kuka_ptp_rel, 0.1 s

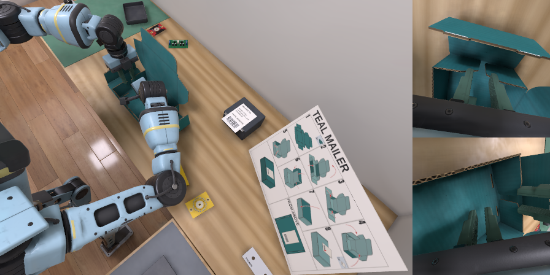R joints 86 21 -61 89 74 -66 62, 556 23 47, 10 64 -76, 10 76 64, 14. L joints 114 23 -87 80 88 -88 -41, 572 106 74, -4 -6 -100, 99 -13 -3, 28. Torso joints 370. Base. Camera 294 -505 769, 37 26 -89, 65 -76 5

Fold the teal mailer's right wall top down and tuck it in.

R: PTP_REL {A1 1.87, A2 1.38, A3 -0.50, A4 2.29, A5 -1.23, A6 -2.91, A7 2.66}
R: GRIP(35.0)
L: GRIP(29.4)
